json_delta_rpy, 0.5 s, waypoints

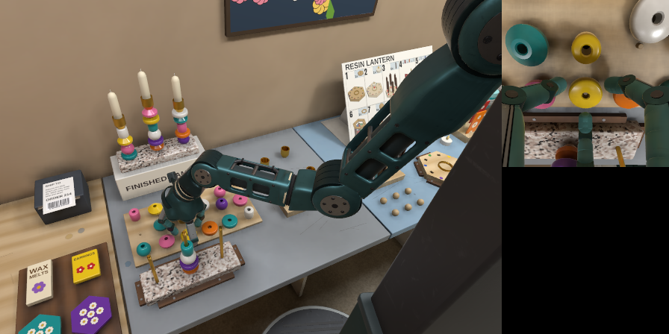R 224 422 32, -1 -1 -100, -14 -99 1, 51, tips 0 -34 153, 30 17 152, -29 17 152. Base. Camera -283 315 730, 73 -7 -68, -7 -100 3

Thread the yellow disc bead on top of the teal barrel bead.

{"arm": {"position": {"x": 0.2, "y": 0.0, "z": -7.4}, "rotation": {"roll": 0.0, "pitch": 0.0, "yaw": 0.5}, "grip": 0.31, "thumb": {"thumb_x": 0.0, "thumb_y": 6.0, "thumb_z": 0.0}, "index": {"index_x": -4.0, "index_y": -2.0, "index_z": 1.0}, "middle": {"middle_x": 4.0, "middle_y": -2.0, "middle_z": 1.0}}}
